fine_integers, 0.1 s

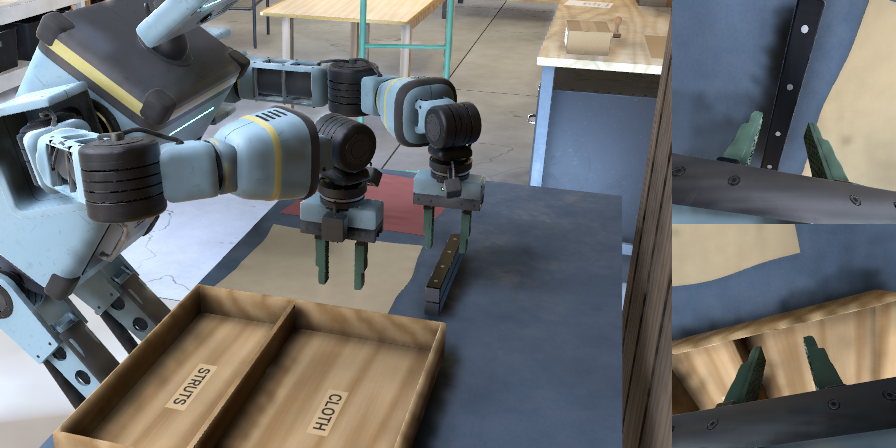R 529 -239 911, 0 0 -100, 100 0 0, 44. L 639 6 876, 1 0 -100, -100 -1 -1, 48. Base. Camera 863 -1328 1497, -27 87 -40, 95 30 1
52908,-23905,91116,22248,22155,60,4400,63911,594,87590,-22214,22081,-83,4762,0,0,0

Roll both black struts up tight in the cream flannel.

53169,-21360,90433,22240,22160,49,4400,62093,3244,89038,-22236,22091,-54,4762,3,-1,-1
